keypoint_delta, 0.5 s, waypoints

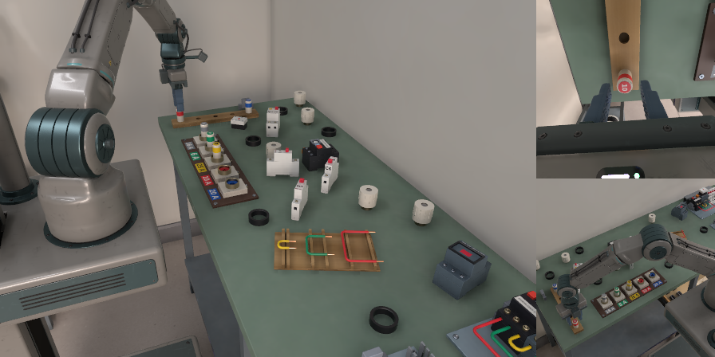R -280 509 1279, -1 100 1, 36 1 -93, 38. Base. Camera 1378, 0 52 85, 100 0 0

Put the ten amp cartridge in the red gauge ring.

R501520501501500500501501500 B500500500
